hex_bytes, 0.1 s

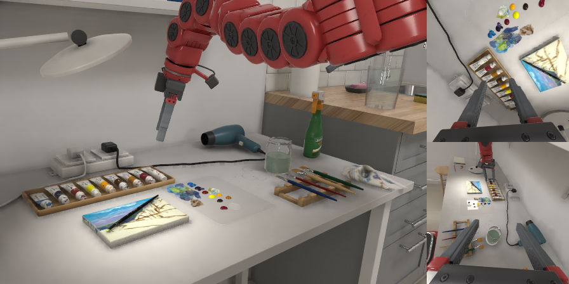R 306 69 1095, -80 56 -21, -34 -14 93, 80. L -114 229 887, -26 96 14, 14 18 -97, 47. Camera 388, 1 27 96, 100 -5 0

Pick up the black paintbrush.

8008008008008008000007DC8898707A57DD72B733
